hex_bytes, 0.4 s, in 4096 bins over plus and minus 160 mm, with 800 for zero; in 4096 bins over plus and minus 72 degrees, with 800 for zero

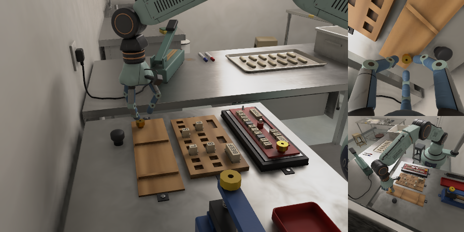R -111 364 740, 1 100 -1, -96 1 -27, 37, tips 0 -27 146, 23 13 147, -23 13 146. Base. Camera 420, -2 46 89, 100 3 0

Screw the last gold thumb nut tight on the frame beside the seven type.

7E681789C7FF8017F0BD7800800800800800800800800800800800800
